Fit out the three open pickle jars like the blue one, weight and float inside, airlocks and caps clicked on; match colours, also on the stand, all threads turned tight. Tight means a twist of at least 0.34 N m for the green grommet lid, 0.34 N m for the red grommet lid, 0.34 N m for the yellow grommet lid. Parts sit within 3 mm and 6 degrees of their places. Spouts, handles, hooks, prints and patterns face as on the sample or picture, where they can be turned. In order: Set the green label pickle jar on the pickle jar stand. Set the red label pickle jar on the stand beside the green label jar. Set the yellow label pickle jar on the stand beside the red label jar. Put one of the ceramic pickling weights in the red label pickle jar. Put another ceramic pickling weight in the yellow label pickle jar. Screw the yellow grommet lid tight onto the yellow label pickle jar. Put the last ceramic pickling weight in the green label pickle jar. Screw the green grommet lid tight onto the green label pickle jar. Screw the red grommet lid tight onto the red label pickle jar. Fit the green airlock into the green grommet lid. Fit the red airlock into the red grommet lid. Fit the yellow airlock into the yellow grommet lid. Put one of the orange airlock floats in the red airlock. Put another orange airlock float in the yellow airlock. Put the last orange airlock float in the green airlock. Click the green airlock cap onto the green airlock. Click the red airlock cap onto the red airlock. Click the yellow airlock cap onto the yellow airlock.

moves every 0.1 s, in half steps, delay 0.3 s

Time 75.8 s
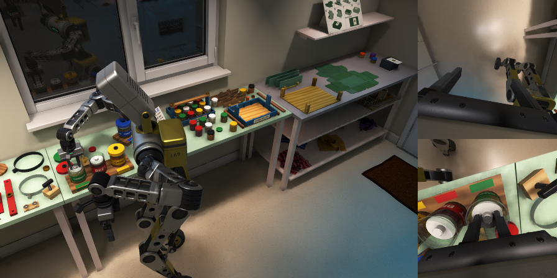C538 R326800568500600500414500449031e352736635 L415745434500600500475500597110e485703434

R492452503500484500500
R472466513500462500500
R451490523500440500540e498488498
R430510531500424500540
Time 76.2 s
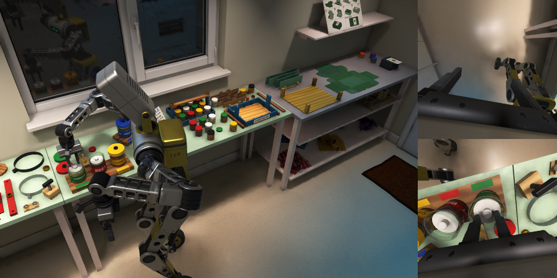C538 R325793568500600500416500446031e352733635 L415745434500600500475500597110e485703434

R418520535500416500540
R417528543500412500539
R420530548500412500500
R429530557500412502500
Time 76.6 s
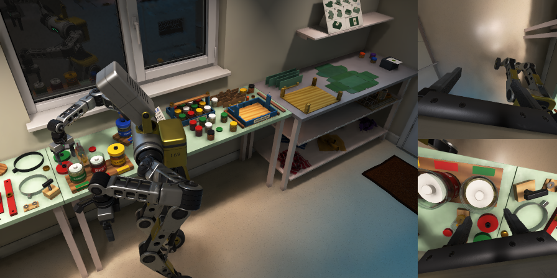C538 R314791573500600500449500414082e351731635 L415745434500600500475500597110e485703434

R439532564500412502500
R448530573500412502500
R457530580500412502500
R464530589502412502500
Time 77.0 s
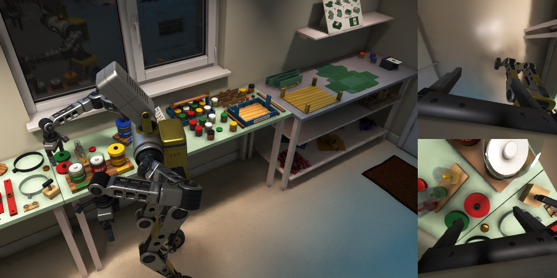C538 R297797584500600500511500401110e350734633 L415745434500600500475500597110e485703434

R472532592502414502500
R477536586500418500500
R480540576500430500500
R487540549500454500500
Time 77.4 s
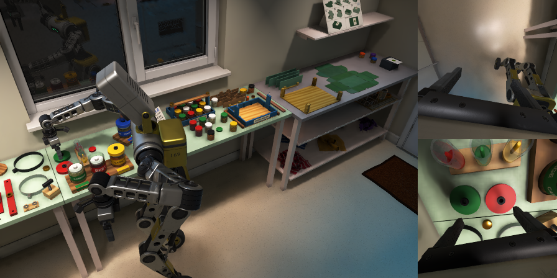C538 R288804602500600500569500427110e352737634 L415745434500600500475500597110e485703434

R494534519500480500500
R498522502
R500512500
R500504500
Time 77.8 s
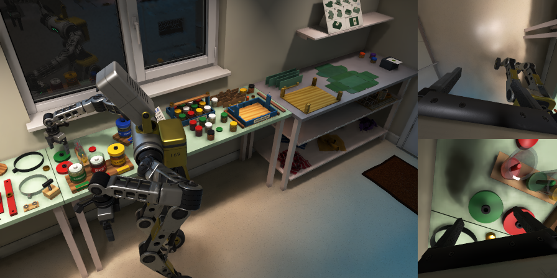C538 R285812616500600499593499462110e352740635 L415745434500600500475500597110e485703434

hold
hold
R498508500
R498520502
R500536502
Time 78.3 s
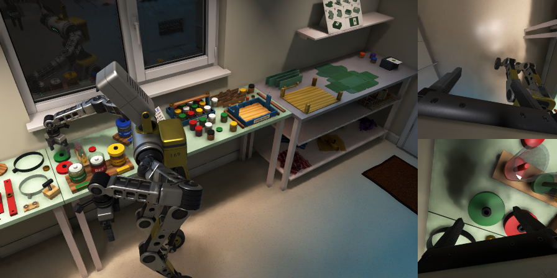C538 R285815616500600499593499463110e352742634 L415745434500600500475500597110e485703434

R500542502
R500536500
R500524500
R500512500
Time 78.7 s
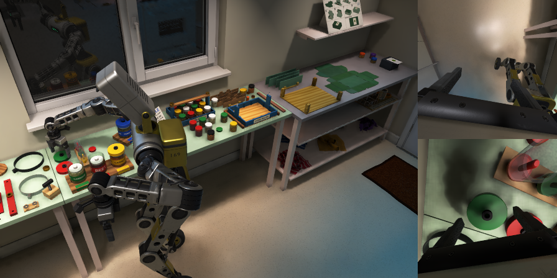C538 R285820616500600499593499463110e352744633 L415745434500600500475500597110e485703434

R500504500500498502460
R500500500500498500460
R500500500500500500460
R500500498500500500490
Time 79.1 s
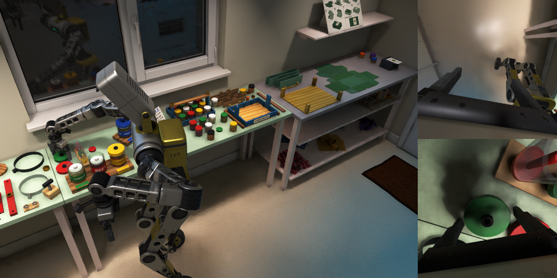C538 R285825616500600499593500463110e351747630 L415745434500600500475500597110e485703434

R500498500502500500490
R500486500500496500490
R502470498500488500500
R509446489500472500500
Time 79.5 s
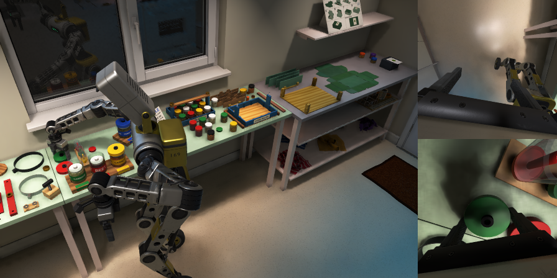C538 R285825616500600499593500463091e352747631 L415745434500600500475500597110e485703434

R518426478500458500500
R532416461500446500500e514454538
R546418449500440498500e513456532
R555428438500440498500
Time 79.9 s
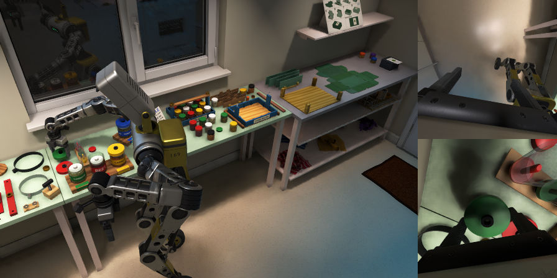C538 R286816614500600500597500477091e352744634 L415745434500600500475500597110e485703434

R560436430500442498500
R562444426500442498500
R565448423498444498500
R567454421498446498500
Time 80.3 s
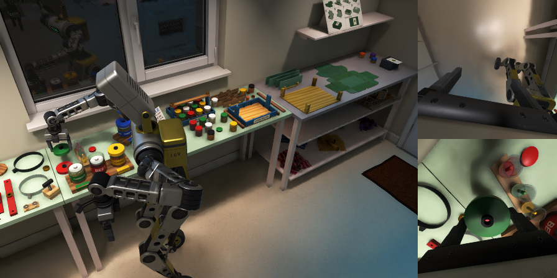C538 R296800603500600500598500520091e356735641 L415745434500600500475500597110e485703434

R567458421500446500500
R567464419500446500500
R567472419500446498500e481486474
R558490430500452498500e481492472
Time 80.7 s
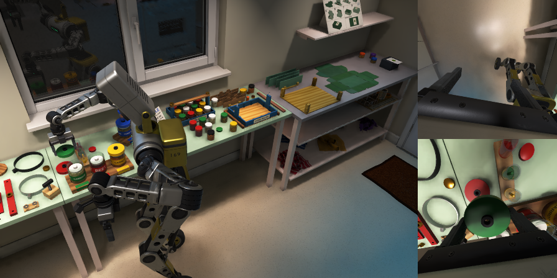C538 R310789586500600500581500558091e356731642 L415745434500600500475500597110e485703434

R546510447500464498500e482502476
R528528469498480498500e490508485
R511532487498492500500e498514496
R502524498e500510500
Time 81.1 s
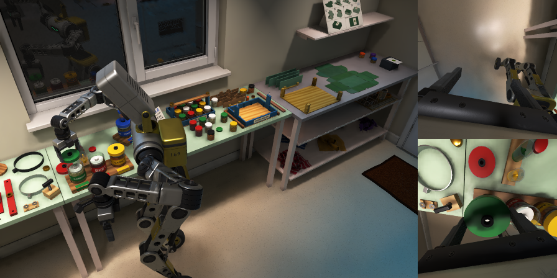C538 R323784570500600500554500584091e353728637 L415745434500600500475500597110e485703434

R500514502
hold
hold
hold
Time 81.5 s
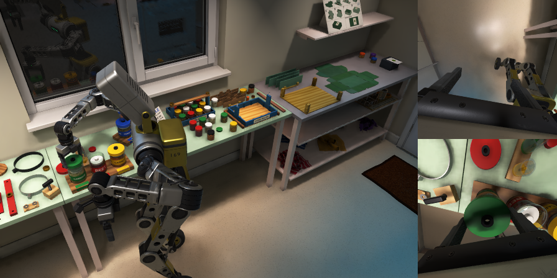C538 R326790568500600500549500587091e351731635 L415745434500600500475500597110e485703434

R498508500
R498518500
R500524500
R500524500
R500522500
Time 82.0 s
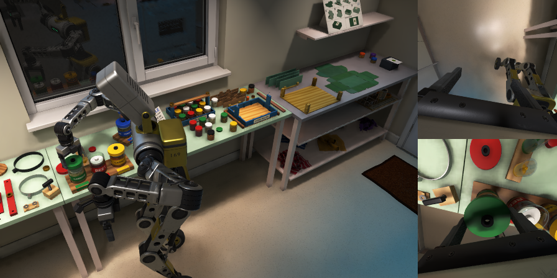C538 R325791568500600500549500587091e352731635 L415745434500600500475500597110e485703434

R500518500500502500500
R500512500500516500500
R500514500500534500500
R500514500500554500500
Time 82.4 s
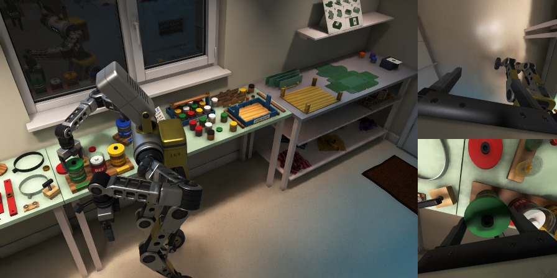C538 R325795568501600500549500587091e351733635 L415745434500600500475500597110e485703434

R500514500500572500500
R500514500500588500500
R500514500500598500500
R500514500500602500500
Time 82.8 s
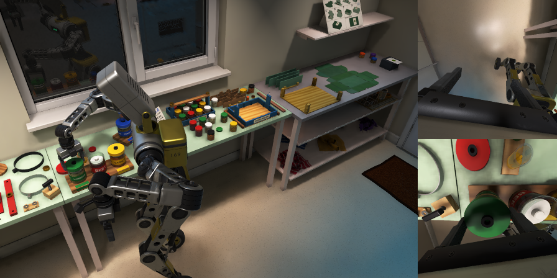C538 R325796568501600500572500569091e351733635 L415745434500600500475500597110e485703434

R500514500500602500500e500500500
R500514500500602500500
R500514500500602500500
R500514500500602500500
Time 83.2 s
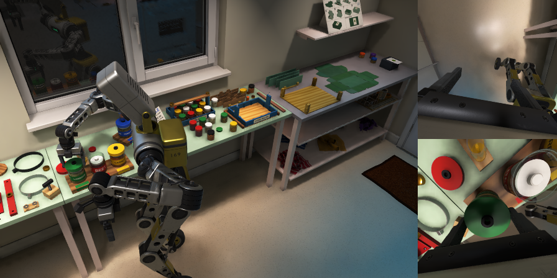C538 R325796568500600499600500505091e352735635 L415745434500600500475500597110e485704434

R500514500500602500500
R500514500500602500500
R500514500500602500500
R500514500500602500500
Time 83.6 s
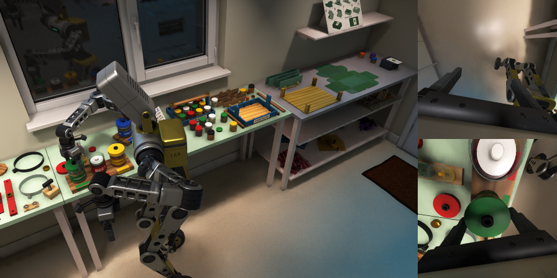C538 R326796568500600500577500436091e352735635 L415745434500600500475500597110e485703434

R500514500500602500500e500504500
R500514500500604500500e500502500
R500514500500604500500
R500514500500602500500
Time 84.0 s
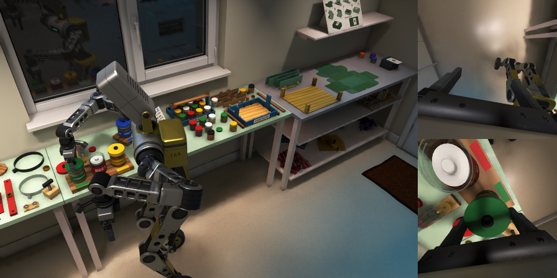C538 R326796568499600500513500401091e352736635 L415745434500600500475500597110e485703434

R500514500500602500500
R500514500500602500500
R500514500498600500500
R500514500498594500500
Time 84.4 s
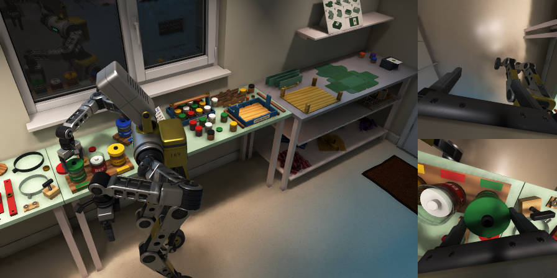C538 R326796568499600501442500418091e352737635 L415745434500600500475500597110e485703434

R500514500500584500500e500502500
R500514500500564500500
R500514500500546500500
R500514500500526500500
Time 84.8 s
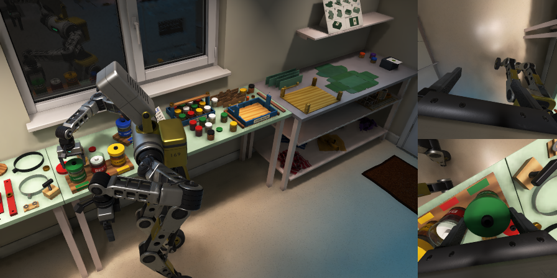C538 R326796568500600501403500475091e352738635 L415745434500600500475500597110e485703434

hold
hold
R500508500
R500502500500500500510
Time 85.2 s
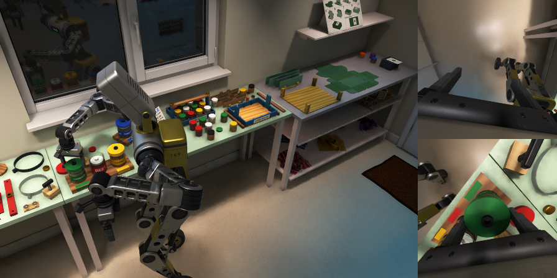C538 R325797568500600501400500503091e352738634 L415745434500600500475500597110e485703434

hold
hold
hold
R502498500500498500500
R500498500500486500500
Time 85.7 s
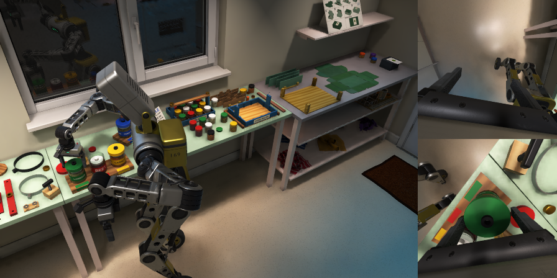C538 R325797568500600501400500503101e352738634 L415745434500600500475500597110e485704434

R500500500500470500500
R500500500500450500500
R500500500500434500500
R500500500498420500500
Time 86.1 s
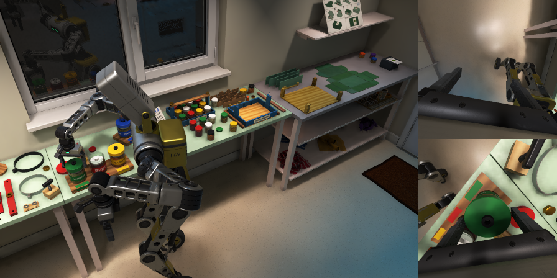C538 R326797568500600501400500499101e352738634 L415745434500600500475500597110e485704434

R500502500498412500500
R500502500500408500500
R500500500500408500500
R500500500500408500500e500490502
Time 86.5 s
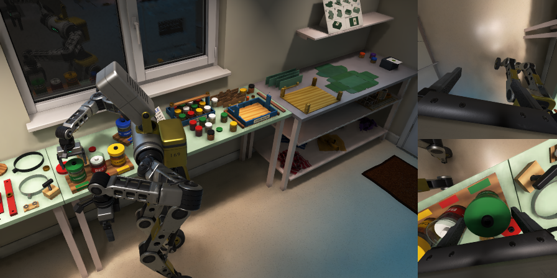C538 R326797568500600500411500454101e352738635 L415745434500600500475500597110e485703434

R500500500500406500500
R500500500500406502500
R500500500500408502500
R500500502500416500500
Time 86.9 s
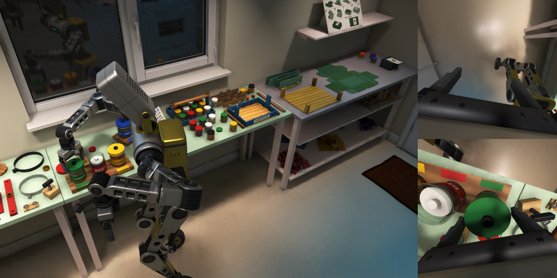C538 R326797568500600500460500409101e352737635 L415745434500600500475500597110e485703434

R500500500500426500500
R500500500500442500500
R500500500500458500500
R500500500500478500500
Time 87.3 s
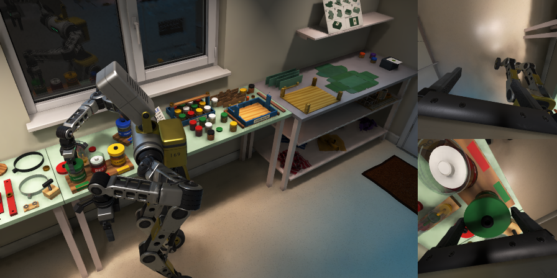C538 R326797568500600500525500403101e352736635 L415745434500600500475500597110e485703434

R500500500500494500480
hold
hold
hold
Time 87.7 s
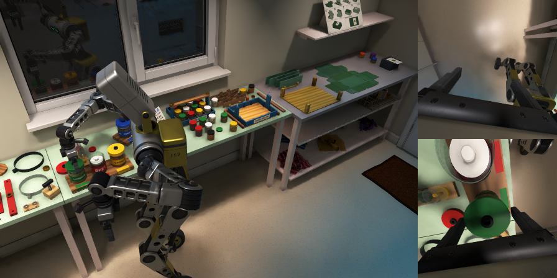C538 R326797568500600500555500416101e352736635 L415745434500600500475500597110e485703434

R500502500500502500500
R500506500500514500500
R500512500500530500500
R500512500500550500500e500500500
R500514500500566500500
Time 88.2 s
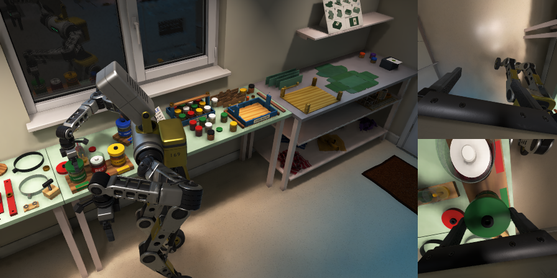C538 R326797568500600499554500416092e352736635 L415745434500600500475500597110e485703434

R500516500500580500500
R500518500500588500500
R500522500500592500500
R500526500500594500500
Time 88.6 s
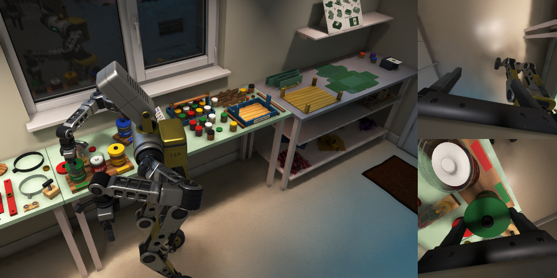C538 R326797568499600500517500401092e352736635 L415745434500600500475500597110e485703434

R500530500500594500500
R500532500500592500500e500512498
R500536500500592500500e500512498
R500536500500592500500e502516500
